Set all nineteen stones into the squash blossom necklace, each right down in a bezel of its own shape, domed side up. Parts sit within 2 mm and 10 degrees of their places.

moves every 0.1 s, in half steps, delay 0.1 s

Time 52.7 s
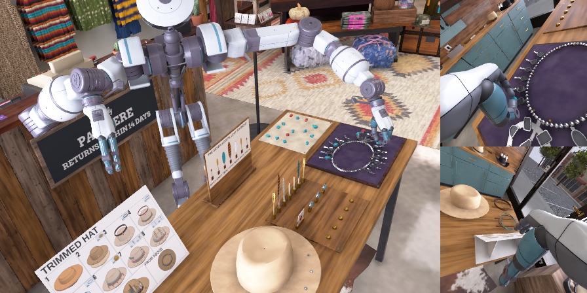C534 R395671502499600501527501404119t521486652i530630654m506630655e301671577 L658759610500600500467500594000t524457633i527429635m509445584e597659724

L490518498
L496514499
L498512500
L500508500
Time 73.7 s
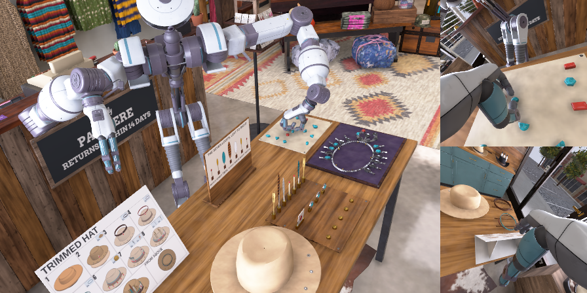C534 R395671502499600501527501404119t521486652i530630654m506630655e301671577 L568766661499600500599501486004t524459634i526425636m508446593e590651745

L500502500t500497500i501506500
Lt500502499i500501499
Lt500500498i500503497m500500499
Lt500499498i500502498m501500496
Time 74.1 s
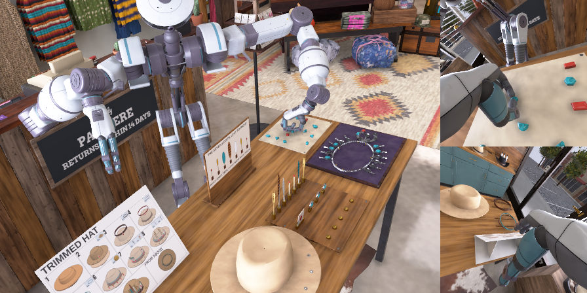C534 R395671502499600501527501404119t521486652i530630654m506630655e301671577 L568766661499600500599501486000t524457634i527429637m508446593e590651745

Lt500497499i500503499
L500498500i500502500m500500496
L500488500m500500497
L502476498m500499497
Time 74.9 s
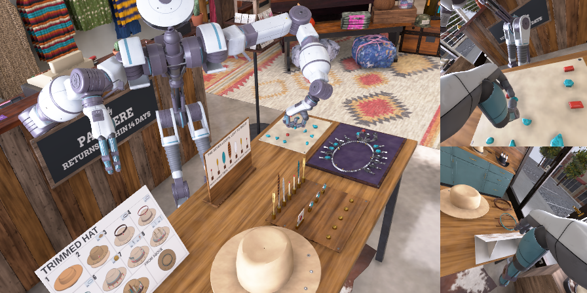C534 R395671502499600501527501404119t521486652i530630654m506630655e301671577 L571759659499600499599501490000t524457633i527429636m509445586e589650748

L601500440500474500500
L603502439500474500500
L603500441500474498500
L601500440498474498500i501503498m500500499
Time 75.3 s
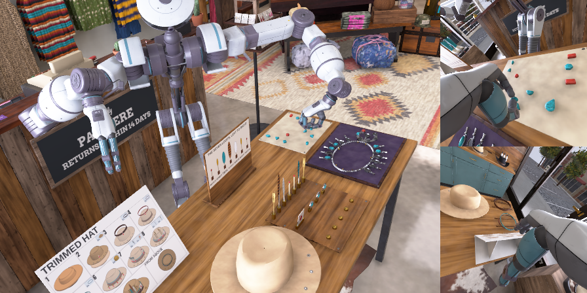C534 R395671502499600501527501404119t521486652i530630654m506630655e301671577 L591757648498600500600502508000t524457633i527429636m509445586e592653740

L601500442498474498500
L601502442498474498500
L601504440498474498500
L597506441500474498500
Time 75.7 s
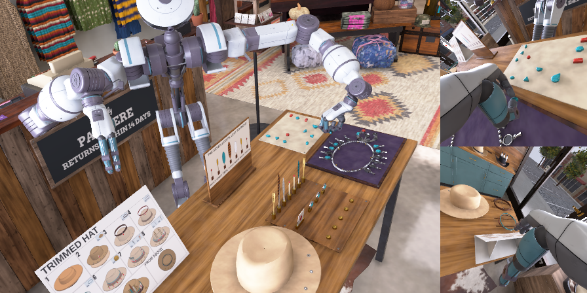C534 R395671502499600501527501404119t521486652i530630654m506630655e301671577 L612757636498600500597502526000t524457633i527429636m509445585e596658728

L578506454501480496500
L554504467499486496500
L530500484499492496500
hold
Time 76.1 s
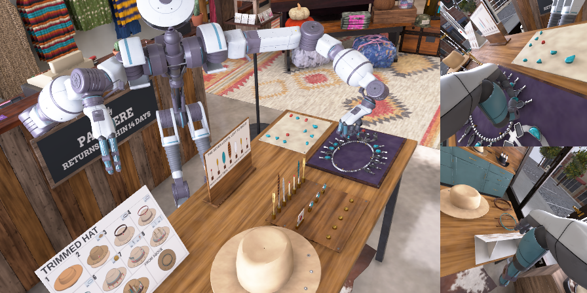C534 R395671502499600501527501404119t521486652i530630654m506630655e301671577 L629758626498600500592502540000t524457633i527429636m509445585e599662717

hold
hold
L496510507502500500500
L495518513504498501500
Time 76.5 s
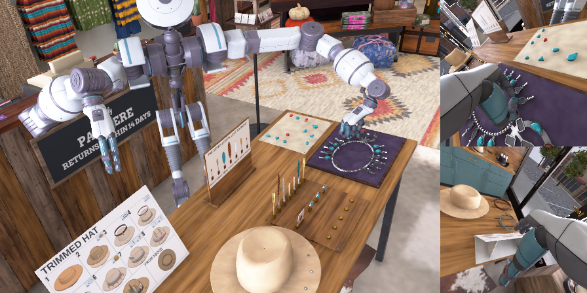C534 R395671502499600501527501404119t521486652i530630654m506630655e301671577 L630758625500600499591501541000t524457633i527429636m509445585e599662716

L495520513504498501500
L496516507
L497512503
L500510500
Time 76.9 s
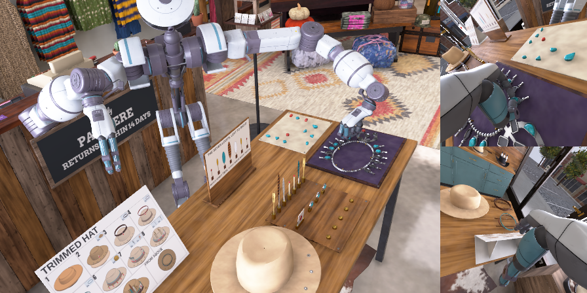C534 R395671502499600501527501404119t521486652i530630654m506630655e301671577 L629762628499600502591500542000t524457633i527429636m509445585e599663716

L500508500
L500508500
hold
hold
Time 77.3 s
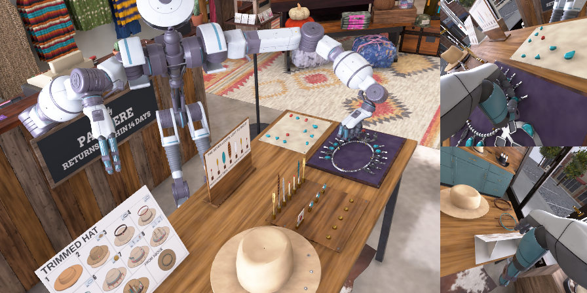C534 R395671502499600501527501404119t521486652i530630654m506630655e301671577 L629763628499600502591500542000t524457633i527429636m509445585e599663716

hold
Lt501499500i500501500
L500500500t500500501i500501500
Lt500501500i500499500
L500500500
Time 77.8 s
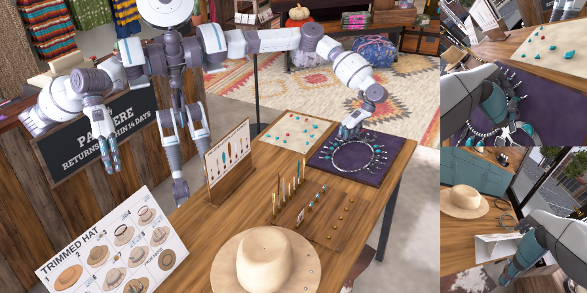C534 R395671502499600501527501404119t521486652i530630654m506630655e301671577 L629763628499600502591500542000t524457634i527429636m509445585e599663716

L500498500t500502500i500498500
L500494500t500502500i499496500m500500503
L500486500t500501500m500501505
L498480502t500499500m500501506
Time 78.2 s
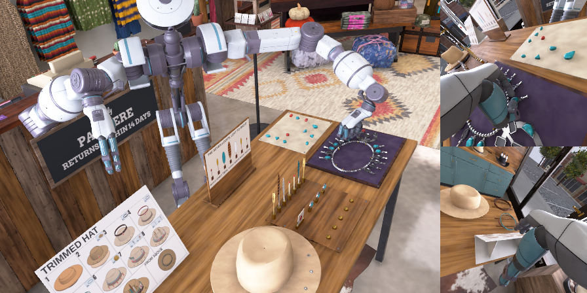C534 R395671502499600501527501404119t521486652i530630654m506630655e301671577 L629763628499600502591500542003t524459634i527426636m509445586e599663716

L486474517t500502500i499496500m500500505
L469474538500502500500t500504500i499495500
L450482571500504500500
L431492591500506500500e474466599
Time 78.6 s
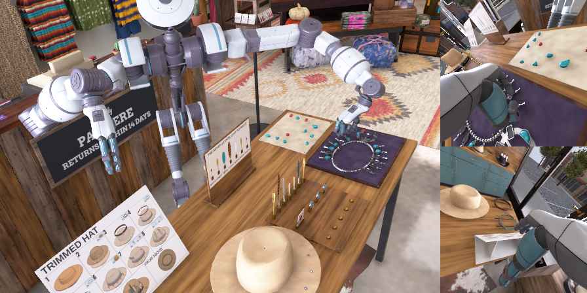C534 R395671502499600501527501404119t521486652i530630654m506630655e301671577 L625758633500600502591500541008t524462633i526421636m509446592e597660722

L422498604500506500500e467466603
L420500603500506500500e461466602
L422502604500504500500e456460599
L422502602500504500500e453464592
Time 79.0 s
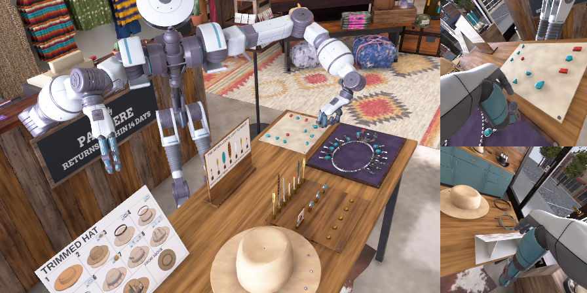C534 R395671502499600501527501404119t521486652i530630654m506630655e301671577 L609757654501600502593498537010t524463634i526420636m509446592e591653743

L420500603500506500500e447462591
L420500603500506500500e445462584
L422508604500506500500
L425514598500506500500
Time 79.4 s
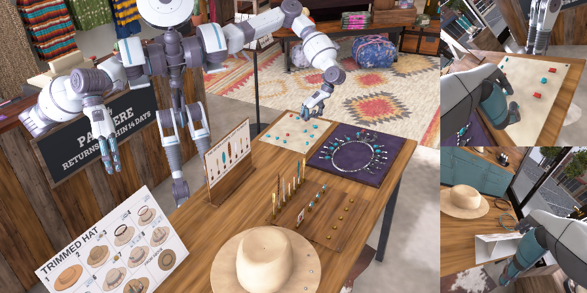C534 R395671502499600501527501404119t521486652i530630654m506630655e301671577 L592757675503600501594496534010t524463634i526420636m509446592e580644762

L440522579
L457524556
L479518528502502502500
L494508509
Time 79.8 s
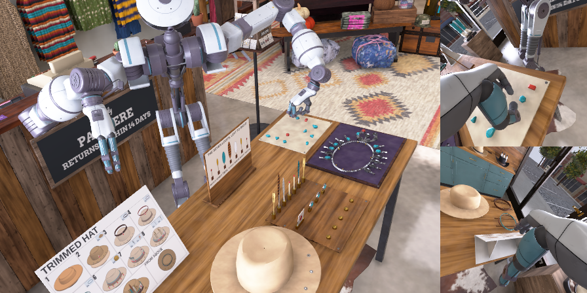C534 R394671502499600501527501404119t521486652i530630654m506630655e301671577 L581762690504600501595496532010t524463634i526420636m509446592e570638773

hold
hold
L498506508
L497516514
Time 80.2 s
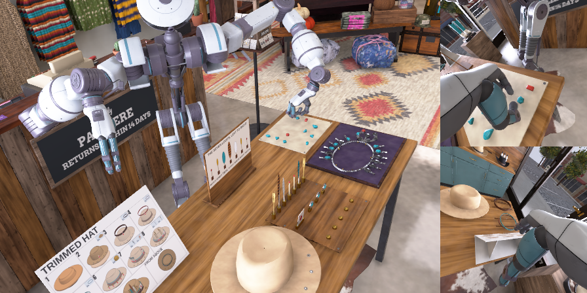C534 R395671502499600501527501404119t521486652i530630654m506630655e301671577 L580762690503600501595497531010t524463634i526420636m509446592e570638773

L497520514
L498518510t500496500i500502500
L499514504t500493500i501506500
L500510500
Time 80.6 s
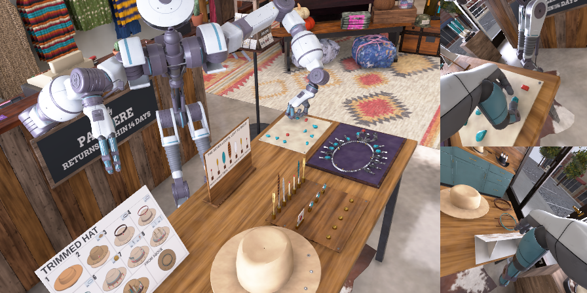C534 R395671502499600501527501404119t521486652i530630654m506630655e301671577 L580766693503600501595497532008t524461634i526421636m509446592e570638773

Li501506500
Lt500503500i500501500
Lt500501499i500502499m500500499
Li500502498m500500496
Lt500498499i500503499
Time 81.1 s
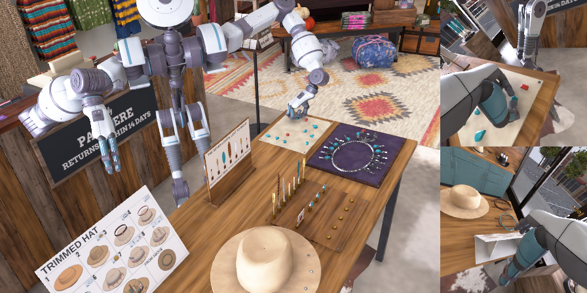C534 R395671502499600501527501404119t521486652i530630654m506630655e301671577 L580767693503600501595497532003t524459633i527426636m509446592e571639773

Lm500500496
L498498500m500500496
L500490500
L501476496t501497499i501503499m500500498
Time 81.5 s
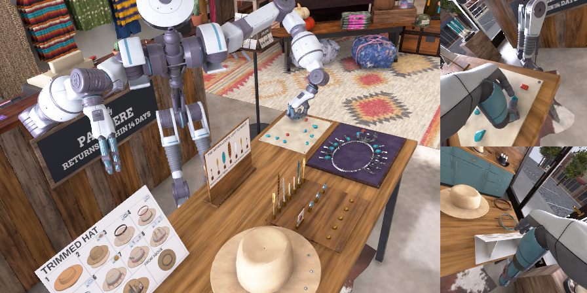C534 R395671502499600501527501404119t521486652i530630654m506630655e301671577 L580767693503600501595497531003t524459633i527427636m509445587e571639773

L505458477500498500500m500500499e494498507
L511448451500494500500
L520462416500490500500
L529488388500488500500
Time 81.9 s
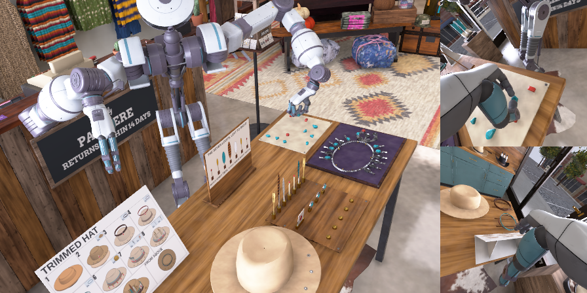C534 R395671502499600501527501404119t521486652i530630654m506630655e301671577 L581759688503600501594496533002t524459633i527427636m509445585e570638774

L532500372500486500500
L533502370500486500500
L530500373498486500500e552542423
L530500373498484500500e548544420
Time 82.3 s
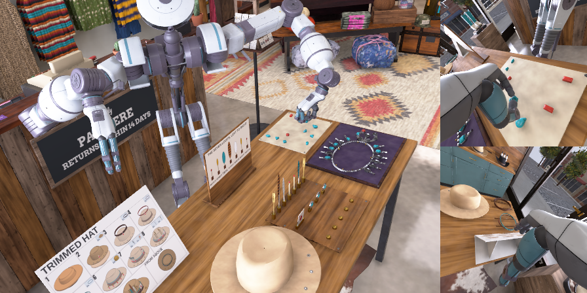C534 R395671502499600501527501404119t521486652i530630654m506630655e301671577 L587757664503600502591496542002t524459633i527427636m509445585e582644759

L530498373498484500500e542540421
L530500373498486500500
L530502373498486498500
L533498370498484498500
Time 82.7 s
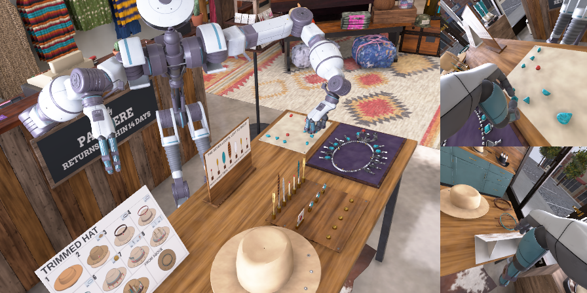C534 R395672502499600501527501404119t521486652i530630654m506630655e301672577 L593757638502600503586497551002t524459633i527427636m509445585e591653742

L532502374498484498500
L528504379498486500500
L523506403498490500500
L517506430498492498500
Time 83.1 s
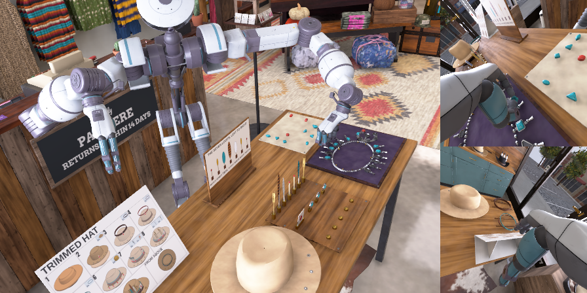C534 R395671502499600501527501404119t521486652i530630654m506630655e301672577 L600757611502600503580497560002t524459633i527427636m509445585e598660722

L510504465
hold
hold
hold
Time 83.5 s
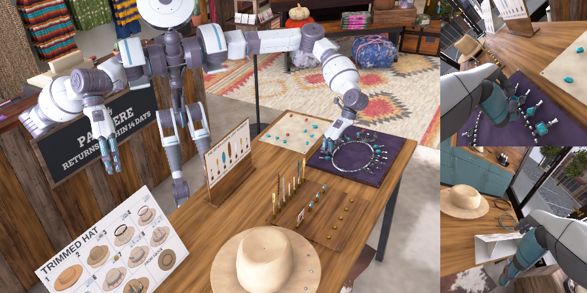C534 R395671502499600501527501404119t521486652i530630654m506630655e301672577 L603758601502600503578497563002t524459633i527427636m509445585e599663714

L494508507498500502500
L491516512
L493518513498500502500
L494514509
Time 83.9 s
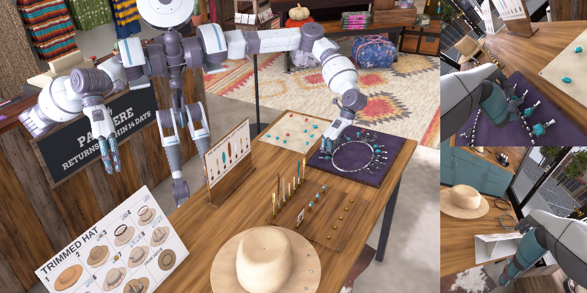C534 R395671502499600501527501404119t521486652i530630654m506630655e301672577 L602760603502600502578498563002t524459633i527427636m509445585e599663715

L497512503
L500510502
L500510500
L500508500
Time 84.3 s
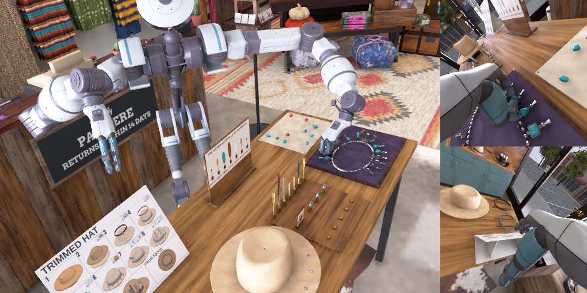C534 R395671502499600501527501404119t521486652i530630654m506630655e301672577 L601762604501600501578498563002t524459633i527427636m509445585e599663716

hold
L500502500
hold
hold
Lt500498499i500502499
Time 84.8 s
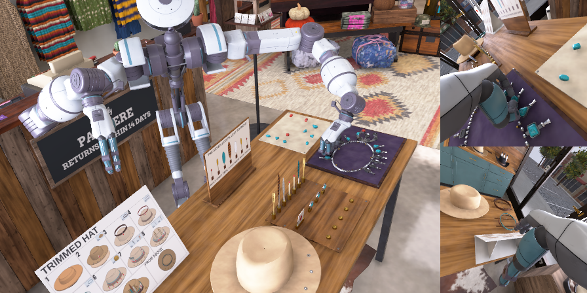C534 R395671502499600501527501404119t521486652i530630654m506630655e301672577 L601763604501600501578498563002t524459633i527427636m509445585e599664715

L500498500t500499500i500501500
Lt500501500i500499500
hold
L500498502t500502500i500498500
L500494500t500502500i499496500m500500504
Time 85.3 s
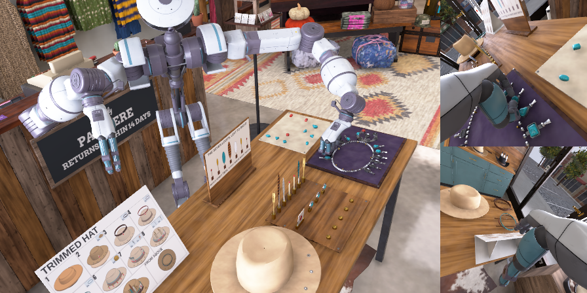C534 R395671502499600501527501404119t521486652i530630654m506630655e301672577 L601763604501600501578498563004t524460633i527426636m509445585e599664715

L500488500t500501500m500500506
L497480503500502500500t500499500i500499500m500500506
L486474517500508500500t500502500i500498500m500500504
L470474534500516502500
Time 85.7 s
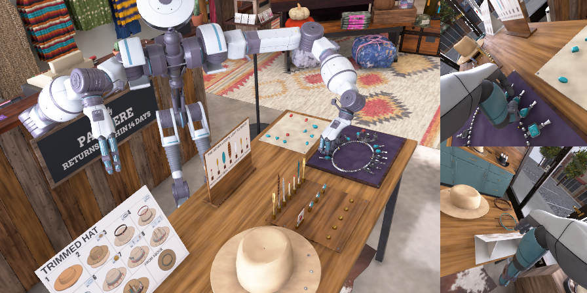C534 R395671502499600501527501404119t521486652i530630654m506630655e301672577 L600760605501600501578498562006t524460633i527423636m509446591e599663717

L448484562500528502500
L431494583500536502500
L422500594500540502500
L420500593502542502500m500500501
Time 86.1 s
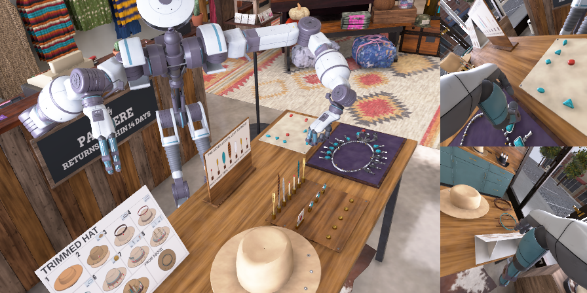C534 R395671502499600501527501404119t521486652i530630654m506630655e301672577 L589757618501600500590499544009t524463633i526421636m509446592e597659725

L420502593502542502500e487484548
L420502593502542502500e485488550
L420508593502542502500
L423518592503540503500
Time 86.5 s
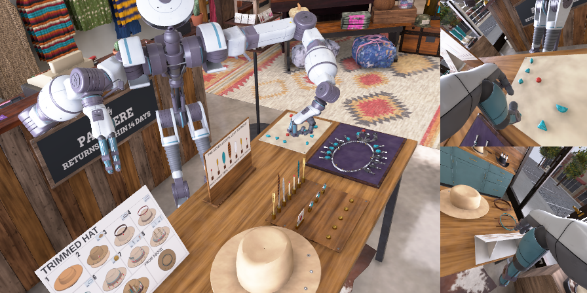C534 R395671502499600501527501404119t521486652i530630654m506630655e301671577 L572757637501600499599499515009t524463633i526421636m509446593e594655736

L439524575503532505500
L458524550502522502500
L478518526502512502500
hold
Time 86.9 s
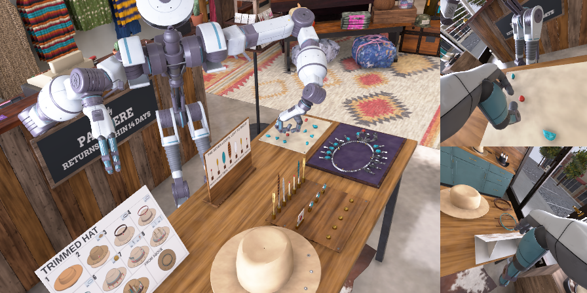C534 R395671502499600501527501404119t521486652i530630654m506630655e301671578 L560762651500600499600500495009t524463633i526421636m509446593e591652741

hold
hold
L501508506
L501516513
